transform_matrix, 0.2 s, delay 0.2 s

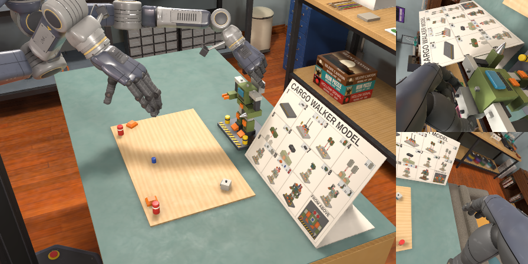R 483 -61 411, 0 0 -100, 100 0 0, 96, tips 15 -12 123, 21 106 124, 4 106 125, -13 107 122, -28 104 102. L 705 469 208, 40 31 -86, -61 79 1, 32, tips 15 -14 124, 15 -77 125, 6 -45 63, -10 -43 56, -22 -42 51. Base. Camera 827 -809 914, -20 78 -59, 97 25 -1
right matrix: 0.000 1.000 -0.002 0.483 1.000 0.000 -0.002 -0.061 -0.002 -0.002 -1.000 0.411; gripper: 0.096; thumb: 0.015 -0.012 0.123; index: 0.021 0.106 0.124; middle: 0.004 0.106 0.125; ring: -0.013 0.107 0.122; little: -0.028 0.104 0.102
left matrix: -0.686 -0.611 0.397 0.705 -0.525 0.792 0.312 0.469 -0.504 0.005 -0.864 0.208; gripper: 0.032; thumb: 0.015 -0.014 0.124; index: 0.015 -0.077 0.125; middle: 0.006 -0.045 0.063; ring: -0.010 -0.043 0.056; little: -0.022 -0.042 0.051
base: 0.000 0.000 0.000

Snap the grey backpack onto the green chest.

right matrix: 0.000 1.000 -0.003 0.483 1.000 0.000 -0.003 -0.061 -0.003 -0.003 -1.000 0.411
left matrix: -0.686 -0.611 0.395 0.703 -0.525 0.792 0.311 0.468 -0.503 0.006 -0.864 0.208; gripper: 0.017; thumb: 0.015 -0.029 0.122; index: 0.016 -0.063 0.123; middle: 0.006 -0.045 0.062; little: -0.021 -0.042 0.051
